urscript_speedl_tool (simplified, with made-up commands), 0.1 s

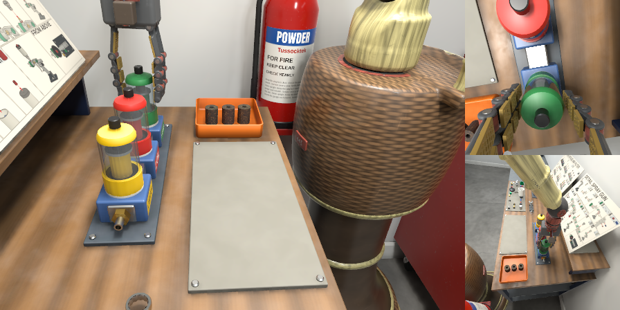R -172 257 649, 0 100 0, -100 0 5, 60. Camera 1242, 2 53 85, 100 -3 0

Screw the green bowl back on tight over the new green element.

speedl(in_tool([0.000, 0.000, 0.000, -0.04, -0.02, -2.07]), a=5)
rq_move(139)
